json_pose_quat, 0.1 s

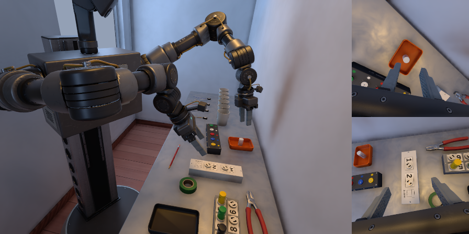R 488 155 948, 45 41 -79, 65 -76 -3, 86. L 512 467 937, 19 3 -98, 83 -54 15, 40. Base. Camera 797 -347 1340, -59 67 -45, 74 67 5
{"right": {"position": [0.488, 0.155, 0.948], "rotation": [0.124, -0.890, -0.323, -0.298], "gripper": 0.086}, "left": {"position": [0.512, 0.467, 0.937], "rotation": [0.034, 0.873, 0.478, 0.091], "gripper": 0.040}, "base": [0.000, 0.000, 0.000]}

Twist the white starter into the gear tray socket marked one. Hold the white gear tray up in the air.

{"right": {"position": [0.491, 0.173, 0.914], "rotation": [0.102, -0.901, -0.287, -0.308]}, "left": {"position": [0.514, 0.463, 0.909], "rotation": [0.017, 0.848, 0.529, 0.043]}}
